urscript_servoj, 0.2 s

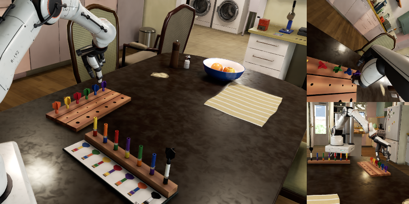R joints -42 47 70 29 42 -98, 590 584 108, 26 3 -97, -12 99 0, 26, tips 22 34 176, 21 100 178, 9 62 105, -14 57 94, -31 56 84. Torso joints 460. Camera 102 -638 659, 50 74 -45, 85 -51 11
servoj([-0.7266, 0.8117, 1.2226, 0.4997, 0.7404, -1.7172])
rq_move(206)
set_thumb([0.022, 0.034, 0.176])
set_index([0.021, 0.100, 0.178])
set_middle([0.009, 0.062, 0.105])
set_ring([-0.014, 0.057, 0.094])
set_little([-0.031, 0.056, 0.084])
set_torso([0.460])

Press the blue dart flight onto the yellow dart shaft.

servoj([-0.7266, 0.8103, 1.2243, 0.5002, 0.7399, -1.7177])
set_thumb([0.022, 0.034, 0.177])
set_index([0.021, 0.099, 0.178])
set_little([-0.030, 0.056, 0.085])
